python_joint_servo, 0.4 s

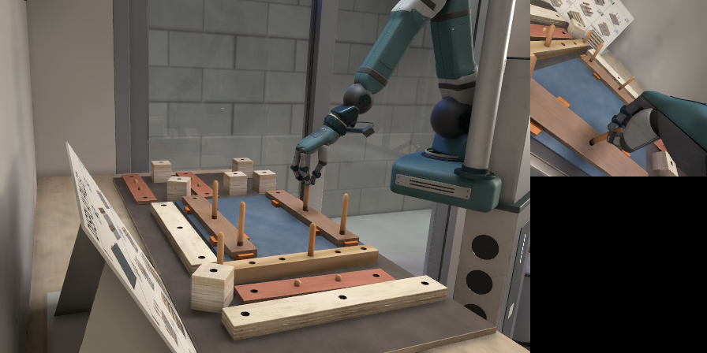R joints -54 6 145 -10 -6, 288 329 122, 7 0 -100, 53 85 4, 2, tips 15 36 124, 24 51 125, 6 55 124. Torso joints 600. Base. Camera -357 1334 414, 60 -77 -24, -78 -62 5
arm.servo_j([-0.935, 0.108, 2.522, -0.176, -0.099])
arm.gripper.move(0.002)
arm.move_thumb(0.015, 0.036, 0.124)
arm.move_index(0.024, 0.051, 0.125)
arm.move_middle(0.006, 0.055, 0.124)
torso.move(0.600)
base.move(0.000, 0.000, 0.000)

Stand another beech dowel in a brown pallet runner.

arm.servo_j([-0.936, 0.084, 2.521, -0.148, -0.097])
arm.gripper.move(0.001)
arm.move_thumb(0.015, 0.045, 0.121)
arm.move_index(0.024, 0.050, 0.124)
arm.move_middle(0.006, 0.049, 0.122)
